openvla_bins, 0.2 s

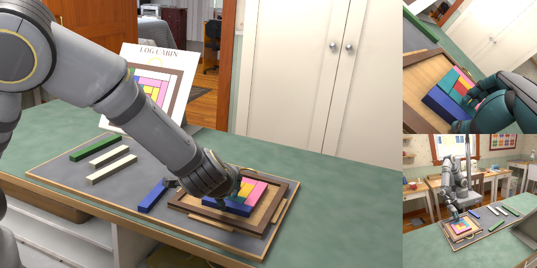R 55 137 750, 9 76 64, 46 -60 65, 30, tips 12 17 105, 18 59 106, 4 60 105. Base. Camera 466, 4 -92 -39

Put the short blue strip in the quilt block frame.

119 116 126 120 97 117 142 128 127 128 128 130 128 128 130 128 128 128 128
